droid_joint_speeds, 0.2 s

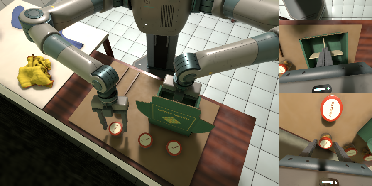R joints 107 26 -104 97 -94 72 -114, 702 -87 64, 34 4 -94, -11 99 0, 76. L joints 116 34 -111 112 108 -77 63, 548 151 73, 0 0 -100, 16 99 0, 2. Torso joints 529. Camera 864 107 746, -44 -17 -88, -22 97 -7

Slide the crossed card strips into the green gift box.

[0.00, 0.00, 0.00, 0.00, 0.00, 0.00, 0.00, 0.41, -0.07, 0.00, -0.02, 0.03, -0.08, 0.05, 0.04, 1.00, 0.000]
